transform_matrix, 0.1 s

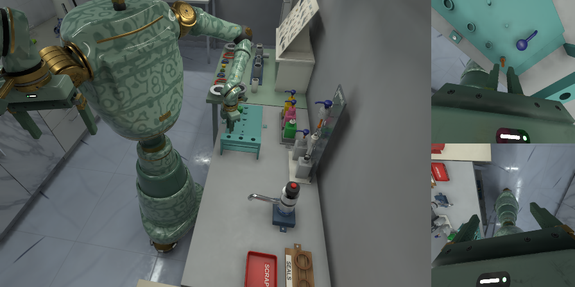R 279 -361 522, 0 0 -100, -72 -69 -1, 110. L 270 273 70, 1 1 -100, 89 -45 1, 18. Base. Camera 782 -453 880, -44 53 -72, 78 63 -1
right matrix: 0.691 -0.723 0.002 0.279 -0.723 -0.691 0.005 -0.361 -0.002 -0.005 -1.000 0.522; gripper: 0.110
left matrix: 0.450 0.893 0.013 0.270 0.893 -0.450 0.012 0.273 0.017 0.006 -1.000 0.070; gripper: 0.018
base: 0.000 0.000 0.000

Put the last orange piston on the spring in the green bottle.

left matrix: 0.454 0.891 0.013 0.271 0.891 -0.454 0.012 0.273 0.017 0.006 -1.000 0.069
